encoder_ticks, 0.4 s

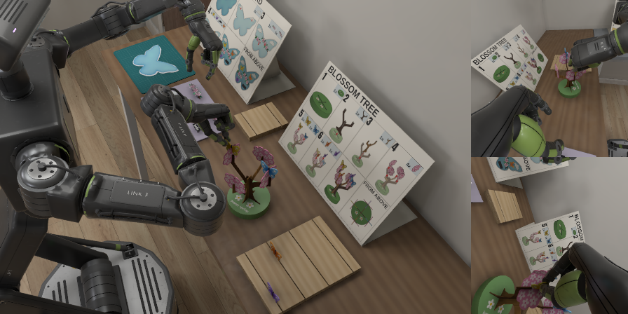R joints 83 29 -80 127 34 -105 48, 465 -88 204, 35 -43 -83, 88 46 13, 0, tips 15 37 124, 17 50 125, 6 45 64, -10 42 57, -22 41 52. L joints 67 43 -41 94 101 -87 8, 463 136 253, -37 -29 -88, -65 76 3, 29, tips 15 -17 124, 15 -77 126, 6 -43 74, -10 -40 66, -21 -39 59. Torso joints 443. Base. Camera 207 -916 1144, 21 62 -76, 94 -33 0
2987,2375,1138,3492,2430,853,2597,0,15,37,124,17,50,125,6,45,64,-10,42,57,-22,41,52,2812,2532,1576,3123,3196,1053,2140,29,15,-17,124,15,-77,126,6,-43,74,-10,-40,66,-21,-39,59,443,0,0,2048

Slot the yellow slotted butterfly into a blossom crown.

2988,2375,1138,3492,2430,853,2596,15,15,23,124,15,71,126,6,44,68,-10,42,60,-21,40,54,2812,2532,1576,3123,3196,1053,2140,29,15,-17,124,15,-77,126,6,-43,74,-10,-40,66,-21,-39,59,443,0,0,2048
